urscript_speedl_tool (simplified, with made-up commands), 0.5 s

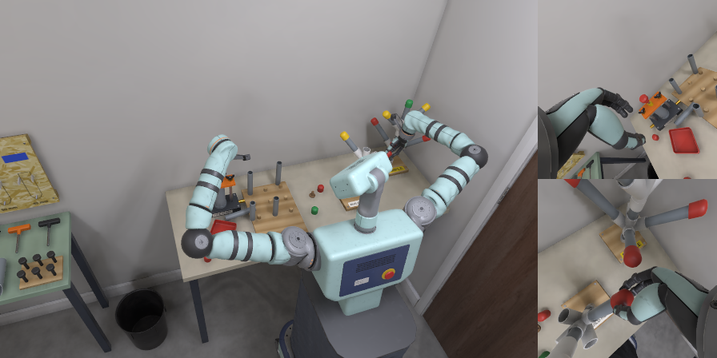R 566 1177 1311, -65 73 -23, 63 68 38, 21, tips 14 25 104, 22 58 105, 4 58 105. L -130 997 1006, 0 100 -1, 31 -1 -95, 41, tips 13 -12 105, 20 -66 105, 5 -66 105. Base. Camera 1417, 2 72 69, 100 -3 0

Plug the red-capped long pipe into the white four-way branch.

right: speedl(in_tool([0.002, 0.001, -0.009, 0.00, 0.00, 0.00]), a=5)
right: rq_move(232)
right: set_thumb([-0.003, -0.025, 0.018])
right: set_index([0.002, 0.015, 0.007])
right: set_middle([-0.001, 0.013, 0.007])
left: speedl(in_tool([0.189, -0.056, 0.015, -0.17, 0.26, 0.08]), a=5)
left: rq_move(126)
left: set_thumb([0.000, 0.000, 0.000])
left: set_index([0.000, 0.000, 0.000])
left: set_middle([0.000, 0.000, 0.000])
set_base([0.000, 0.000, 0.000])
